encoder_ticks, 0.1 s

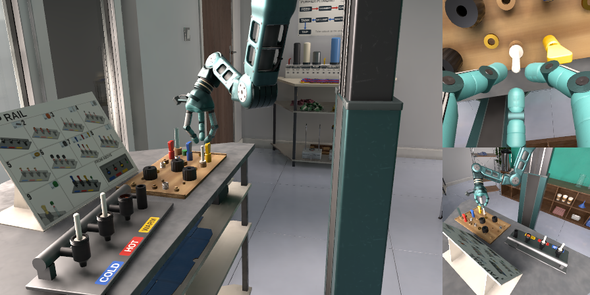R joints 56 12 97 42 -109 97, 336 -253 108, 0 0 -100, -75 -66 0, 22, tips 0 -19 153, 17 10 152, -17 10 153. Torso joints 741. Base. Camera 43 930 439, 18 -94 -29, -98 -18 -3
2684,2180,3152,2531,807,3151,22,0,-19,153,17,10,152,-17,10,153,741,0,0,2048

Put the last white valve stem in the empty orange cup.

2684,2175,3112,2521,841,3120,22,0,-19,153,16,9,152,-17,9,153,741,0,0,2048
